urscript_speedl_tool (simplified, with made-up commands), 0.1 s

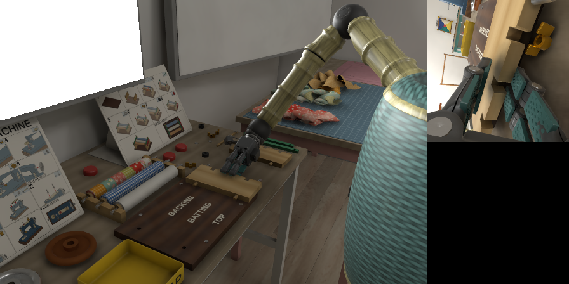R 82 616 1115, -46 34 -82, 16 94 30, 29. Base. Camera 1394, 2 41 91, 100 -4 0

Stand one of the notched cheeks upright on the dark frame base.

speedl(in_tool([-0.005, -0.005, -0.003, 0.00, 0.00, 0.00]), a=5)
rq_move(204)
set_base([0.000, 0.000, 0.00])
